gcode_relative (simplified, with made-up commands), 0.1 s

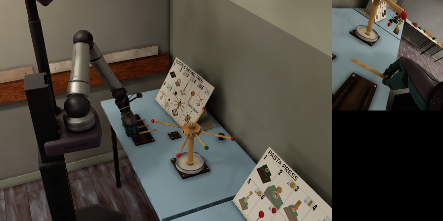R 349 116 853, 14 -5 -99, 8 -99 6, 7, tips 15 37 125, 22 58 127, 4 61 126, -12 50 118, -28 66 109. Base. Camera 14 -1545 2115, 24 80 -55, 96 -30 0

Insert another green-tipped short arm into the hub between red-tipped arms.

G91 G1 X2.0 Y-20.0 Z11.1 A0.1 B0.1 C0.5 S0.0
